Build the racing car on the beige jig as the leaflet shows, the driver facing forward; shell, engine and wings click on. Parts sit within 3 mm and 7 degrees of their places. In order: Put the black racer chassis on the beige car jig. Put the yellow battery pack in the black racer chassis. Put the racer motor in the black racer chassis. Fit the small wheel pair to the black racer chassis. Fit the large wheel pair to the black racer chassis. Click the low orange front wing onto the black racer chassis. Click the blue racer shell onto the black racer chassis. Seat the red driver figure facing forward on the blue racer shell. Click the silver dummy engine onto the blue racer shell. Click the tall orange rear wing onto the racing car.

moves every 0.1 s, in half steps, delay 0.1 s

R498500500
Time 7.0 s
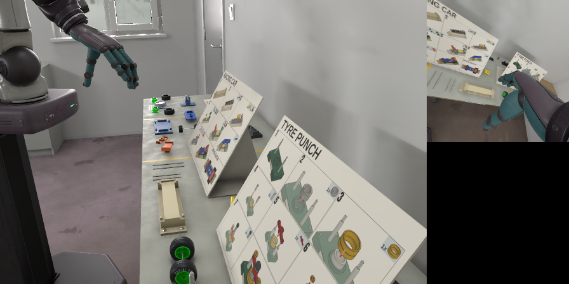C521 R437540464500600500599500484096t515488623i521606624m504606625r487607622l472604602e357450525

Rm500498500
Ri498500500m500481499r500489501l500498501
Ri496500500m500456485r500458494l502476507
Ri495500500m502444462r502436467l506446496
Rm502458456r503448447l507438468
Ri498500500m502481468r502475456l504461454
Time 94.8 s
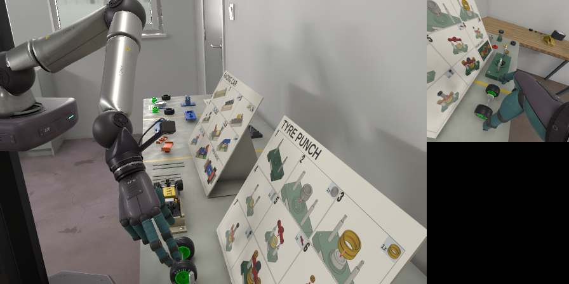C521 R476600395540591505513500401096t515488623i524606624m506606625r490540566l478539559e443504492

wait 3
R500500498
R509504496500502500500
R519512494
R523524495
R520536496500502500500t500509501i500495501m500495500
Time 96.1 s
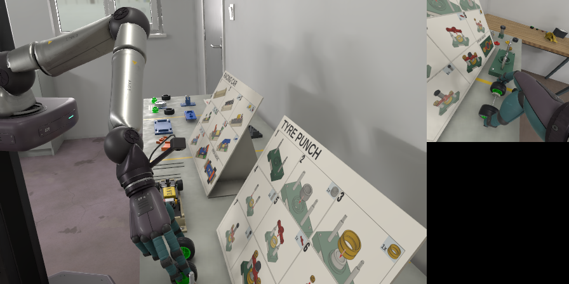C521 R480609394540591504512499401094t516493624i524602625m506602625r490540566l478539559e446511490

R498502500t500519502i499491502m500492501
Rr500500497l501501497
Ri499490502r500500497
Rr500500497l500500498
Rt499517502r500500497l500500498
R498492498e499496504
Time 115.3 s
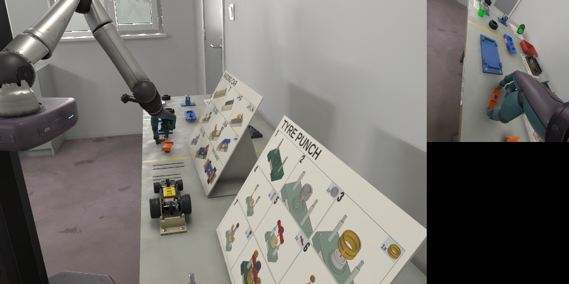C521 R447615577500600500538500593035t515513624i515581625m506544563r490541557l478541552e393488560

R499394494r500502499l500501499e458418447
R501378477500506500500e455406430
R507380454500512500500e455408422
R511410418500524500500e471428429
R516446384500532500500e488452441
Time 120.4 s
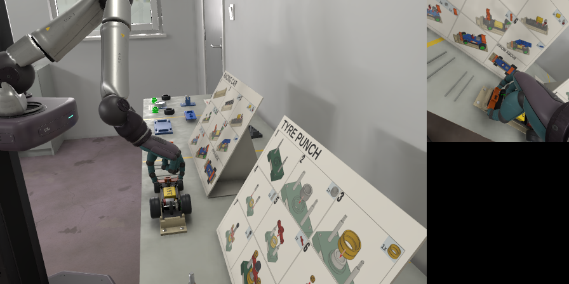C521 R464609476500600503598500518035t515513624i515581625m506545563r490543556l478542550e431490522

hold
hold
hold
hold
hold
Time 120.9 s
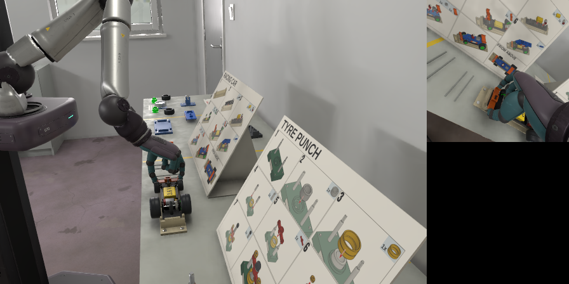C521 R464609476500600503598500518035t515513624i515581625m506545563r490543556l478542550e431490522

R498502498
R500500498t500514499i502487499
R500498498t500505500i501495500
Rt500499500i500501500
Rt500497500i499503500
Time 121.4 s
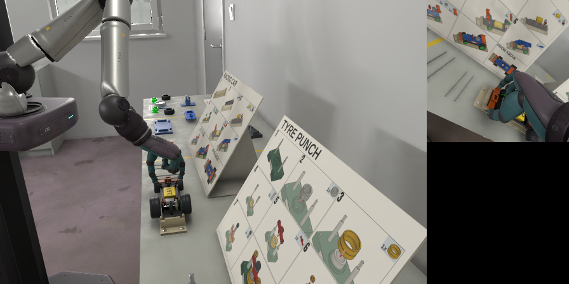C521 R464608476500600503598500518036t515512625i515581625m506545563r490543556l478542550e431490522

Rt500496500i500505500
Rt500494500i500507500m500499505r500498504l500498504
Ri501505500m500498507r500499504l500499503
Rt500497500i500502500m500499509r500498507l501498506
Rm500500506r500500504l501499503
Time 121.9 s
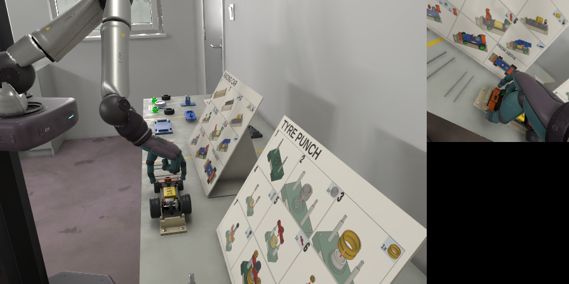C521 R464608476500600503598500518046t515505625i515589625m506543568r490542559l478541553e431490522

Rt500501500m500501504r500500504l500500502
R498498498m500500502r500500502l500500502
Rm500500502r500500502
hold
Rr500499501l500500502
Rr500499501
Rr500499501
hold
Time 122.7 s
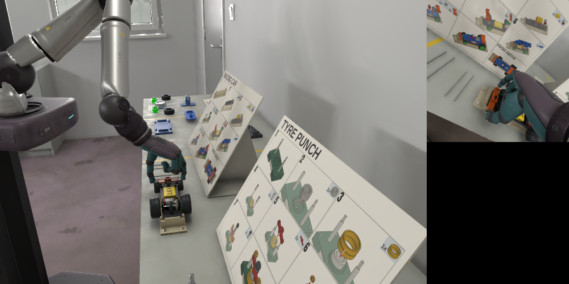C521 R464608476500600503598500518046t516505625i515588625m506543574r490540566l478540559e431490522

R498492500
R498482500l501499500
R498468498e478476505
R498454498e470464504
R498450498e466460503
R498454498e470464502
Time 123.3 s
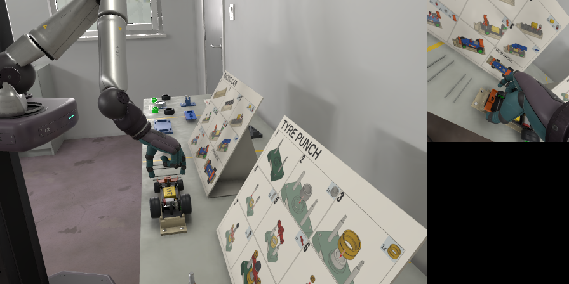C521 R464602476500600503598500518046t516505625i515588625m506543574r490540566l479539559e426484522

R498468498e478474501
hold
hold
hold
hold
hold
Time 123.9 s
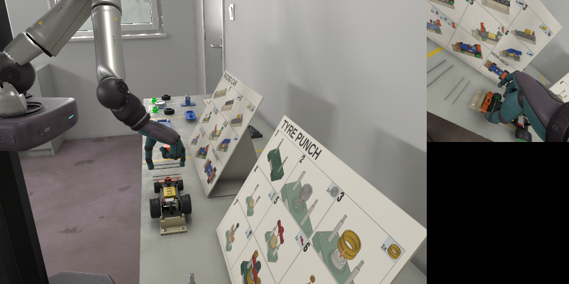C521 R464598476500600503598500518046t516505625i515588625m506543574r490540566l479539559e423481522

Rt499498500i501503500m500500504
Rt499493500i504509500m499505522
Rt500487500i506513500m498522542
Rt500485499i506511500m500554545
Rt500489498i505508499m500553528
Ri503504499m502541509
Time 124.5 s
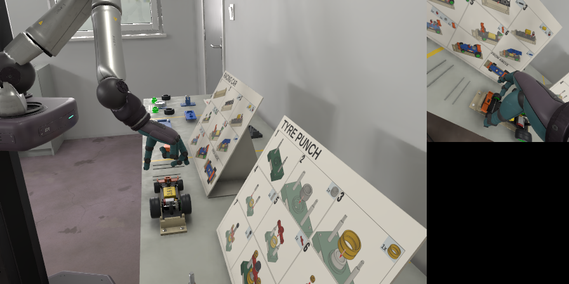C521 R464598476500600503598500518091t515490624i522603625m505588626r490540566l479539559e423481522

Rm501518499
hold
hold
R498480500t500508501i500496501m500495500
R498462509t500517502i500488501m500487501
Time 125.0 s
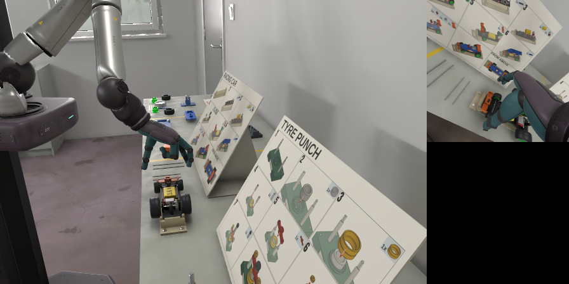C521 R464598476500600503598500518096t515489623i523604625m506605625r490540566l479539559e423481522

R499450533502500500500t500516501i500487500m500487500
R500450559t500513500i500489500m500488500
R502466585502500502500t500505500i500489500m500489500e425460542
R503480602t500505500i500494500m500495500e431472549
R502492608i500496500m500495500e437482550
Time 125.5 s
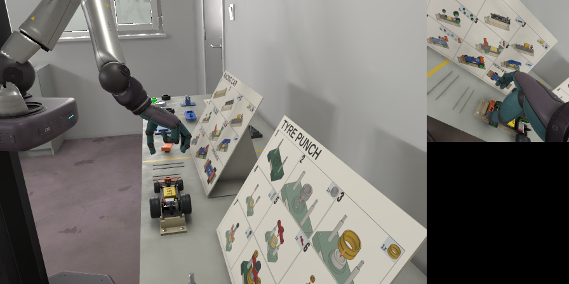C521 R465590488499600504598500518063t515507624i523585626m506586625r490540566l479539559e410472528

R503496610502502500500t500504500i500501500m500499500e440484545
R501500612t500509500i500498500m500496500r500500499l500501499e441486539
R501500612504500499500t500503500m500498500r500501500l500501500e444490536
R501498612t501508499i500494499m500495499r500501498l500501498e445492532
R501498612502500500500t500496500i501500500m501500500r500500501l500500501e449492529
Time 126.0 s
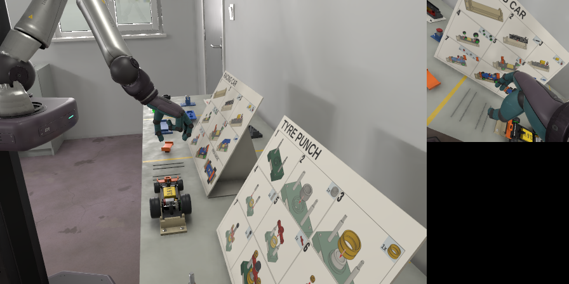C521 R465589511499600505598500517052t515515624i523582625m506582625r490541565l479540559e398469536

R501498612502502502500e453494528
R501498612
R503498612m500501500
R503498612504500499500
R503498612
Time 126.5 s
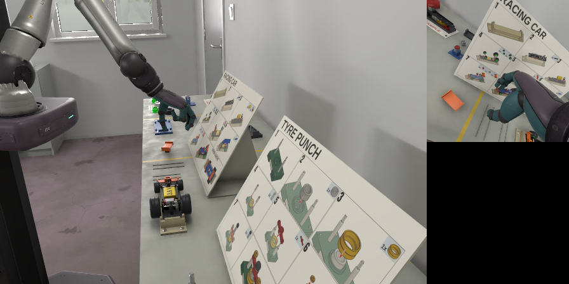C521 R466589534498600506599501516057t515511625i524584625m507583625r490540566l479539560e390468540

R501498612
R501498612502500500500e484502512
R503498612502500500500
R503498612
R503498612504500499500
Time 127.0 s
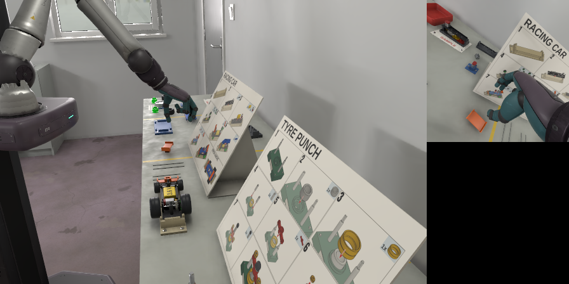C521 R467590557498600508599500516058t515511625i524584625m507583625r490540566l479539560e387468542

R503498612
R503498612
R503498612502500502500e537510490
R501498612e538516496
R501498610502502502500e536522505
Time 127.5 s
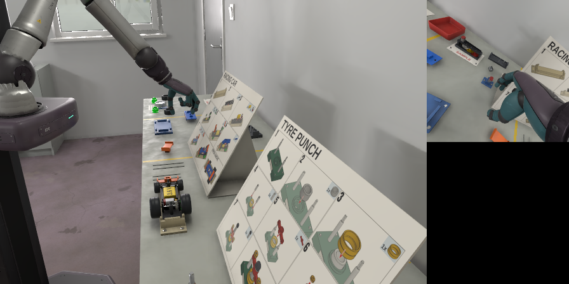C521 R468590581498600509599500516058t515511625i524584625m507583625r490540566l479539560e393470541

R501496612504502499500e532526516
R503496610e529532522
R503498612e527536529
R503498610502500500500
R503498612
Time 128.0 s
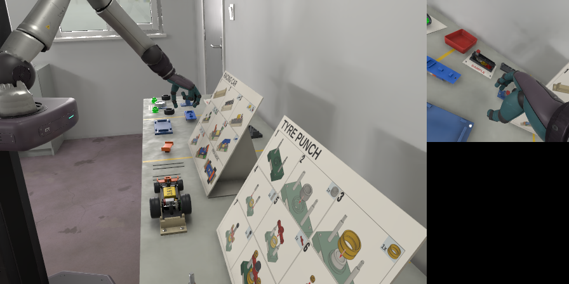C521 R469589604498599511599500515058t515511625i524584625m507583625r490540566l479539560e399476545

R501498612504500501500
R501498612
R501498610
R503498610
R503500610504500499500
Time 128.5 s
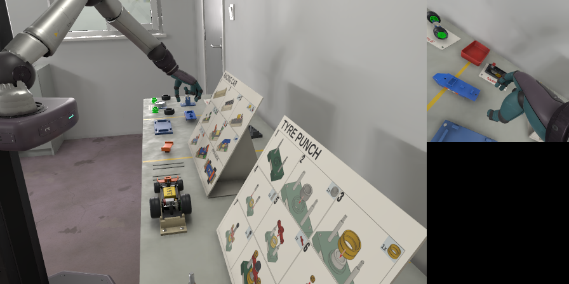C521 R469589627497599512599501515058t515511625i524584625m507583625r490540566l479539560e403487553

R501504610
R501520602
R500540588
R501560561
R498570537502502500500
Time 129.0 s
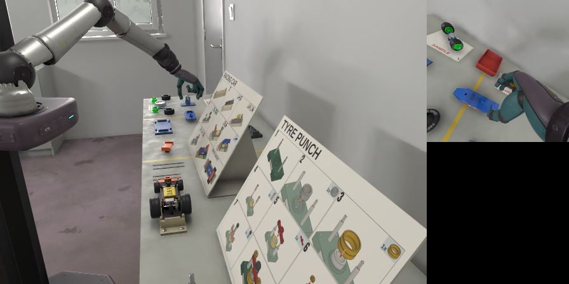C521 R470595647497599513599501515058t515511625i524584625m507583625r490540566l479539560e406504563

R497560517
R499544504
R498524500
R498512498
hold
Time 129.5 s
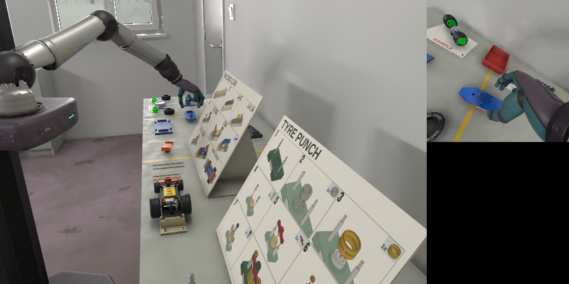C521 R470604649498599514599500515058t515511625i524584625m507583625r490540566l479539560e406512566

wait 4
R499498496
hold
hold
hold
R496510499500498500500
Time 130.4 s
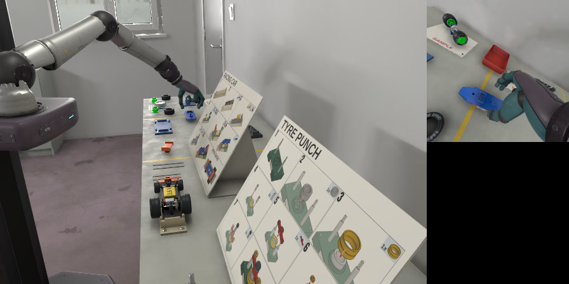C521 R470604649498599514599500515058t515511625i524584625m507583625r490540566l479539560e406512566

R494524499
R494540499
R496544501502498500500t500505500i500495500m500495500
R498542500
R498536498i500495500m500495500
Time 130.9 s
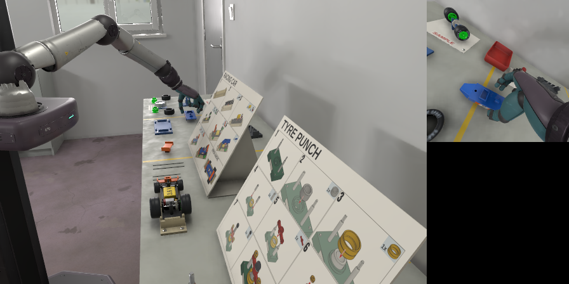C521 R470612649497599514599500516051t515514625i524580625m507580625r490540566l479539560e406516567

R498524498t500504500i500495500m500495500
Rt500504500i500495500m500495500
R498502498500500498500t500504500i500495500m500495500
Rt500504500i500495500m500495500
Rt500499500i500494500m500501500
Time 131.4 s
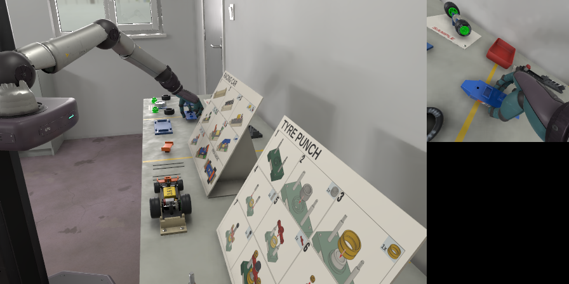C521 R470615649498599514599500516042t515517625i524574626m507574625r490540566l479539560e406519568

Rt501515497i499493499m500494498r500500499l500500499
Rt503531491i498487496m499487495r500500497l500500497
Rt504544484i497481494m499480493l501500497
Rt504541485i497480494r500500497
Rt504541485i498478494m499479493r500500497l501501498
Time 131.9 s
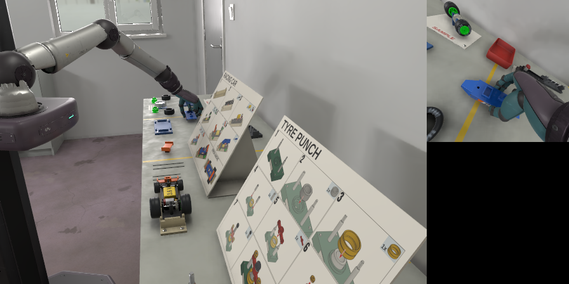C521 R470615649498599514599500516036t515521624i523572625m506572625r490540563l479539557e406519568

R498488498l500500498
R498470498t504540484r500500497l500500498
R498442498r500500497l500500498e505466487
R500410498
R498390490r500501497l500501498
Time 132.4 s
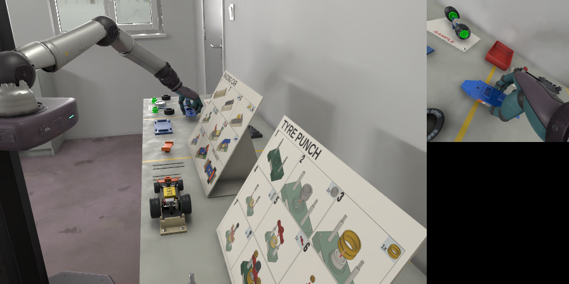C521 R470608649498599514599500516036t515521624i524572625m506572625r491540559l479540554e406514566

R497380476
R496396454
R497424427r499501499l500501498
R497456407
R497478396
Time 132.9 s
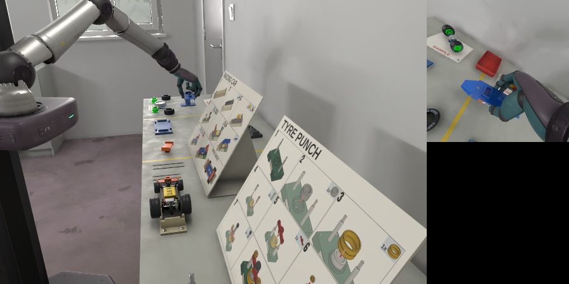C521 R470589640498599514599499516036t515521624i524572625m506572625r490541557l478541551e405495558

R496490393r500502499
R495496391
R497498390
R495498391
R495498391e491454457
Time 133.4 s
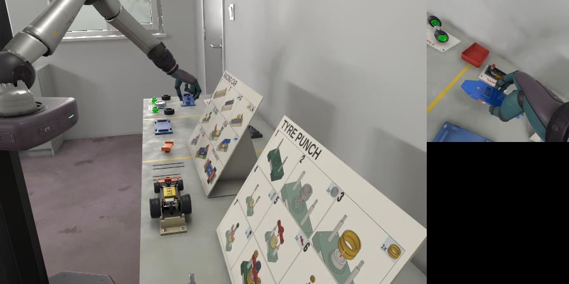C521 R469588618498599514599499516036t515521624i524572625m506572625r490543556l478542551e401481549

R495498391e489458457
R497498390e488462462
R497498390e483464467
R496498393e482468471
R496498393e479472476
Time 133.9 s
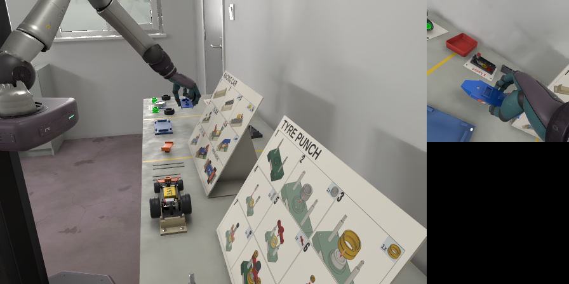C521 R469588596498599514599499516036t515521624i524572625m506572625r490543556l478542551e398473542

R496498393e477474480
R495498391e476478485
R495500391e476482491
R495500391e475486497
R494500393e478492501
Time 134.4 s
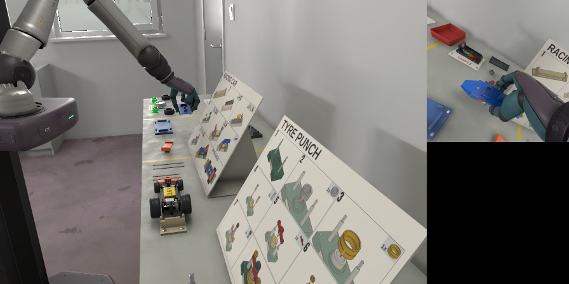C521 R469588574498599514599500516036t515521624i524572625m506572625r490543556l478542551e392469539

R495498391e482492502
R497496390e490494500
R497498390e497496496
R497500390e506496491
R495500391e513496485
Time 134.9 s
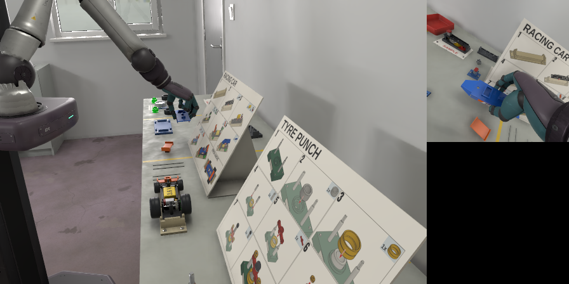C521 R469588552498599514599500516036t515521624i524572625m506572625r490543556l478542551e390467539

R495498391e518496480
R495498391e522496479
R496498393e526498476
R498498392e531500473
R496500393e535500470
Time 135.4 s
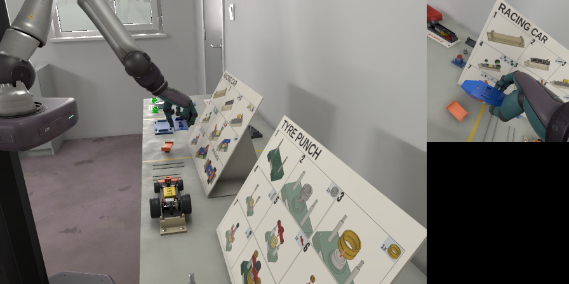C521 R469588531498599514599500516036t515521624i524572625m506572625r490543556l478542551e395467534

R497498390e537502470
R495500391e540504469
R495498391e542506467
R495498391e544508464
R495498391e546510464
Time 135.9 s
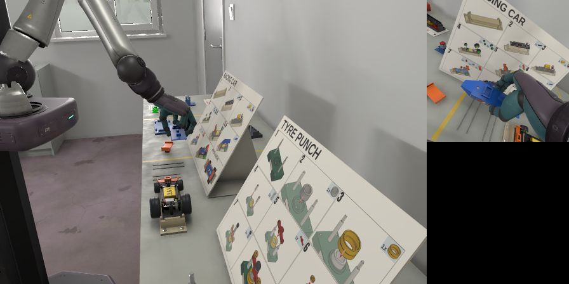C521 R469588509498599514599500516036t515521624i524572625m506572625r490543556l478542551e403467528

R495500391
R496500393
R498498392
R497498390
R495498391e549522453
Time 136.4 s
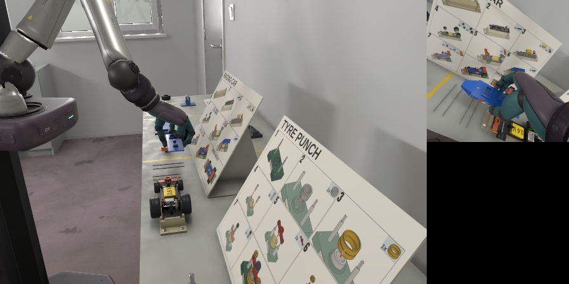C521 R469588487498599514599500516036t515521624i524572625m506572625r490543556l478542551e413470519

R495498391
R496500393
R495498391
R496506393
R496516395
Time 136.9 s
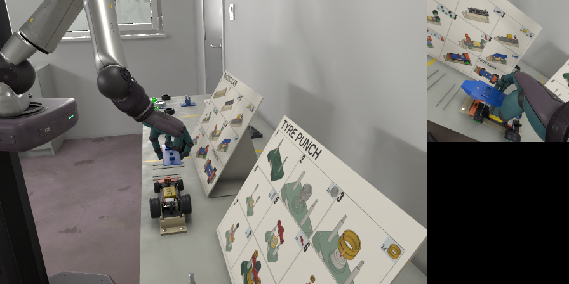C521 R469588465498599514599500516036t515521624i524572625m506572625r490543556l478542551e422475508

R497536409
R498558431e558560447
R497568456
R497564478
R496548491
